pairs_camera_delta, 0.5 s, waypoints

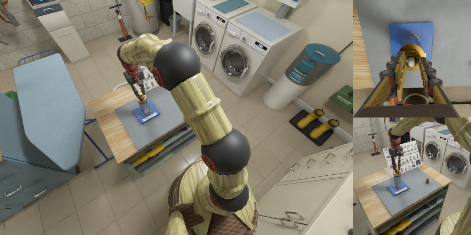R -223 -148 880, -1 49 87, 82 -50 28, 26. Camera 1732, 0 -49 -87

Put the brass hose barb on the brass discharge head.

position x=+54 y=-23 z=-18 rotation rx=+0.0 ry=-1.4 rz=-2.9 grip=+24
